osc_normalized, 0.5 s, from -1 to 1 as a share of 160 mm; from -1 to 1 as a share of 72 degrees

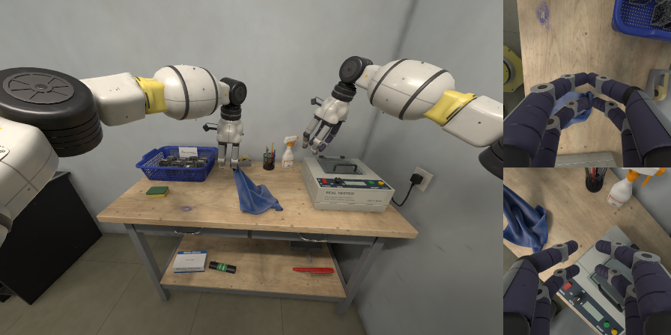R 936 -326 260, 23 21 -95, 67 -75 0, 35, tips 29 -30 235, 29 30 234, -29 30 234, -29 -30 234. L 904 97 182, 15 12 -98, 99 1 15, 0, tips 30 10 235, 29 -9 236, -29 -4 233, -29 23 233. Camera 162 -2 558, 88 -2 -47, -2 -100 0

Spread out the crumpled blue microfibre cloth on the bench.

[-0.043, 0.278, -0.066, 0.034, -0.040, -0.008, 0.65, 0.000, 0.000, 0.000, 0.000, 0.000, 0.000, 0.000, 0.000, 0.000, 0.000, 0.000, 0.000, -0.043, 0.166, 0.622, -0.137, -0.052, 0.600, 1.00, 0.000, 0.000, 0.000, 0.000, 0.000, 0.000, 0.000, 0.000, 0.000, 0.000, 0.000, 0.000]
